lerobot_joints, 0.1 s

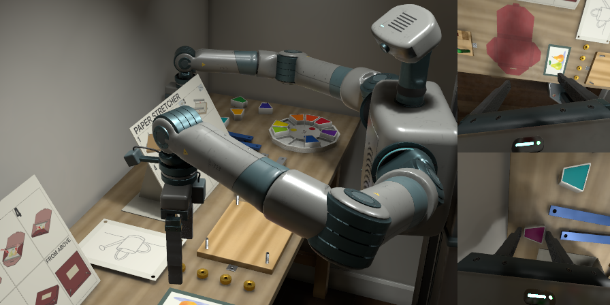R joints 73 59 -68 67 -101 93 113, 653 -582 25, 0 0 -100, -96 28 0, 65. L joints 138 63 -121 106 113 -97 39, 515 423 278, 0 0 -100, 0 -100 0, 128. Torso joints 618. Base. Camera 347 1451 1052, 7 -88 -47, -100 -9 2
{"right_j1.pos": 73.1, "right_j2.pos": 58.7, "right_j3.pos": -68.0, "right_j4.pos": 67.3, "right_j5.pos": -100.8, "right_j6.pos": 93.3, "right_j7.pos": 112.6, "right_grip.pos": 51, "left_j1.pos": 137.5, "left_j2.pos": 62.7, "left_j3.pos": -120.6, "left_j4.pos": 105.6, "left_j5.pos": 112.8, "left_j6.pos": -96.9, "left_j7.pos": 38.6, "left_grip.pos": 100, "t1.pos": 617.9, "forward.pos": 0.0, "left.pos": 0.0, "turn_left.pos": 0.0}

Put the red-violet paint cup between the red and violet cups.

{"right_j1.pos": 73.1, "right_j2.pos": 58.7, "right_j3.pos": -68.0, "right_j4.pos": 67.3, "right_j5.pos": -100.8, "right_j6.pos": 93.4, "right_j7.pos": 113.1, "right_grip.pos": 38, "left_j1.pos": 137.5, "left_j2.pos": 62.7, "left_j3.pos": -120.6, "left_j4.pos": 105.6, "left_j5.pos": 112.8, "left_j6.pos": -96.9, "left_j7.pos": 38.6, "left_grip.pos": 100, "t1.pos": 617.9, "forward.pos": 0.0, "left.pos": 0.0, "turn_left.pos": 0.0}
